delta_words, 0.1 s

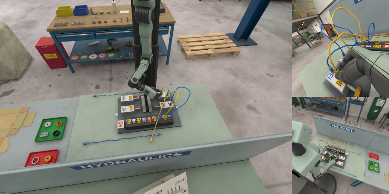R 120 922 775, 73 55 40, 46 4 -89, 1, tips 20 41 149, 22 68 150, 8 54 75, -14 52 66. Base. Camera 1033, -1 79 62, 100 1 0

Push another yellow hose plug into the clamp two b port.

R left 3 down 7 near 3 tipaway 2 tipleft 1 close 1t504518494i503481493m500500499r500499501 B500500500
